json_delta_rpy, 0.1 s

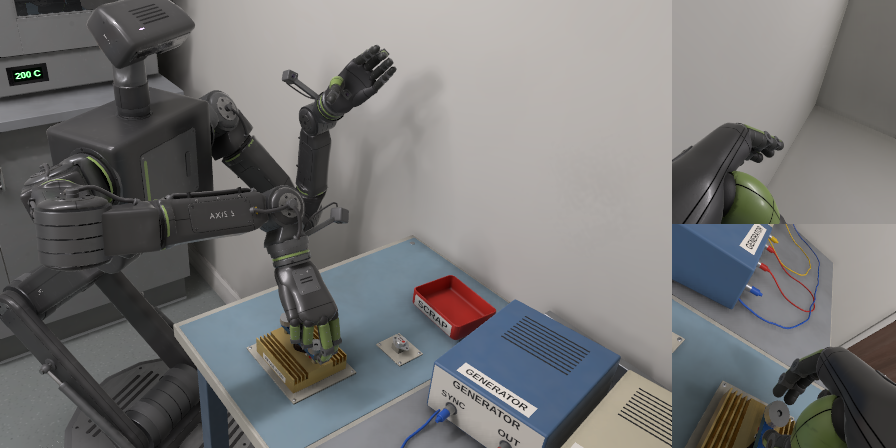R 532 -197 72, 0 0 -100, 84 -55 0, 33, tips 15 23 124, 24 71 126, 7 71 126, -10 40 66, -21 39 60. L 418 144 393, 45 -83 33, -48 -53 -69, 96, tips 15 12 123, 21 -106 124, 4 -106 125, -13 -107 122, -28 -104 102. Base. Camera 861 -874 756, -35 78 -52, 90 44 5

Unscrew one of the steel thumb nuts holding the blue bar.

{"right": {"position": {"x": 0.1, "y": 0.3, "z": 0.1}, "rotation": {"roll": 0.0, "pitch": -0.1, "yaw": -10.3}, "grip": 0.24}}
